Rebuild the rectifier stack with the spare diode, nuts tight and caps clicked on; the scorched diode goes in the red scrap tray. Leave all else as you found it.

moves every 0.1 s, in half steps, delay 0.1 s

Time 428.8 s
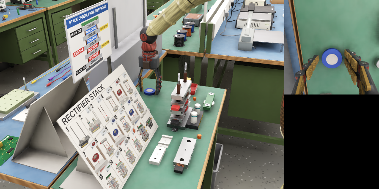C528 R505669577501600500594499465073e574537526

hold
hold
R504494495
R503494492
hold
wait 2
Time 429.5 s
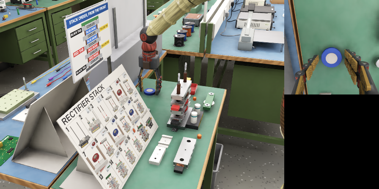C528 R505669576501600500594499465073e574536526

R504466498
R505432494500500500491
R507396488
R516380474
R520374462
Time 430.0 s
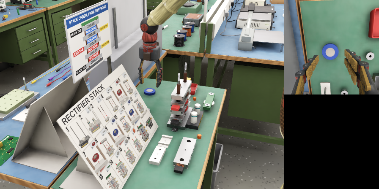C528 R507651574500600501594500465070e576516524

R525378453498500499500
R529384444
R534388435
R538396426
R542402421
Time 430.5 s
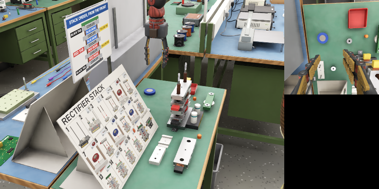C528 R514622559499600501594501465064e584484513

R547412412
R549422406
R554438397
R556458394
R556494394
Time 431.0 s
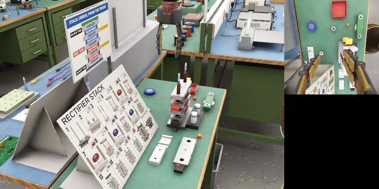C528 R528604534499600501594501465064e596462497

R550532402
R538574426
R524600450
R517610472
R509600489499500502460
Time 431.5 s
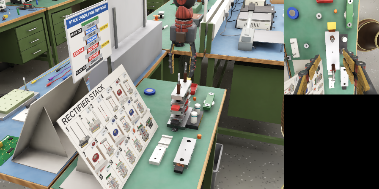C528 R536624517501600500594499465064e591468493

R505572497499500502460
R504542498500500500460
R501514498
R504502498502500501460
R501496498500500503460
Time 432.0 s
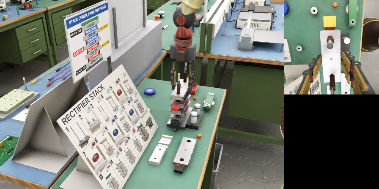C528 R537635517501600500594499465049e587475495

R501496498500500500490
R501496498500500500490
R501496498500500500490
hold
hold
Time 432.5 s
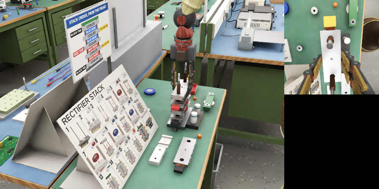C528 R537635517501600500594499465049e587475495

hold
hold
R500498500
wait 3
R501468498
R501434498
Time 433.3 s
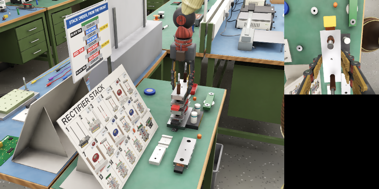C528 R537634517501600500594499465049e587474495

R501404498
R504392498
R504390498
R501396498
R499418502
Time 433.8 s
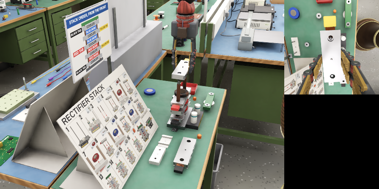C528 R537608517500600500594500465049e599458490

R493440512
R478468541
R462490570
R453520591
R450548598
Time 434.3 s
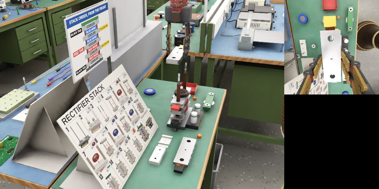C528 R529603530501600499594499465049e597460496

R455574589
R462590574
R471602556
R476608543
R485616532
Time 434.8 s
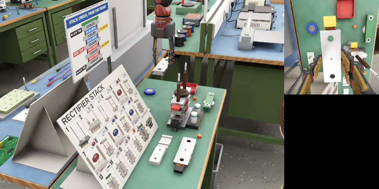C528 R518629549502600499594498465049e583485510

R489622524
R493624515
R495620509
R498602503
R501578498503500502515
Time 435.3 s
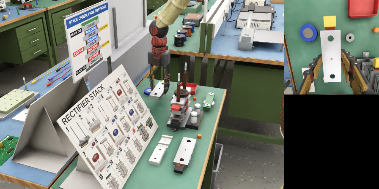C528 R516661554502600499594498465049e575512517

R502548497
R504524495
R501506496
hold
hold
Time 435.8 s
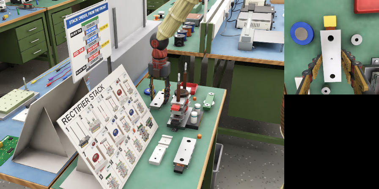C528 R516669554501600500594500465060e574518517

hold
hold
hold
R504464498
R504430498500500500509
R504394495
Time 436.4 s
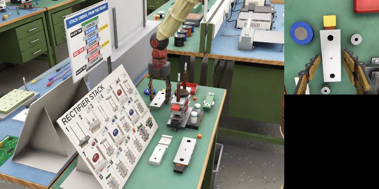C528 R516665554500600500594500465064e575512517

R509380489
R508368483
R512368479498500499500
R515370471
R521372463
